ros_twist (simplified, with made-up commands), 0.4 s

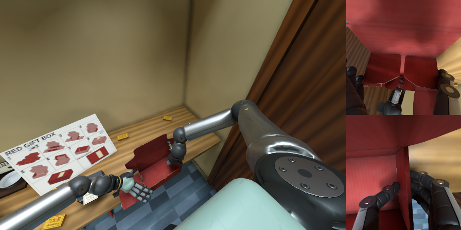R 453 -250 820, 28 -6 -96, 5 -100 8, 15, tips 0 -15 145, 23 18 147, 0 17 147, -23 17 147. L 445 -37 820, 1 -67 -74, 100 2 -1, 126, tips 0 78 144, 23 -102 129, 0 -94 135, -23 -86 141. Base. Camera 126 -44 1548, 64 -39 -66, -52 -86 0

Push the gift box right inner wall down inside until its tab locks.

right_twist: {linear: {x: 0.000, y: 0.001, z: 0.000}, angular: {x: 0.00, y: 0.00, z: 0.00}}
right_gripper: {position: 0.014}
right_thumb: {thumb_x: 0.000, thumb_y: 0.000, thumb_z: 0.000}
right_index: {index_x: 0.000, index_y: 0.000, index_z: 0.000}
right_middle: {middle_x: 0.000, middle_y: 0.000, middle_z: 0.000}
right_ring: {ring_x: 0.000, ring_y: 0.000, ring_z: 0.000}
left_twist: {linear: {x: 0.000, y: 0.001, z: 0.000}, angular: {x: 0.00, y: 0.00, z: 0.00}}
left_gripper: {position: 0.126}
left_thumb: {thumb_x: 0.000, thumb_y: 0.004, thumb_z: -0.001}
left_index: {index_x: 0.000, index_y: 0.000, index_z: 0.000}
left_middle: {middle_x: 0.000, middle_y: 0.000, middle_z: 0.000}
left_ring: {ring_x: 0.000, ring_y: -0.042, ring_z: -0.025}
cmd_vel: {linear: {x: 0.000, y: 0.000}, angular: {z: 0.000}}
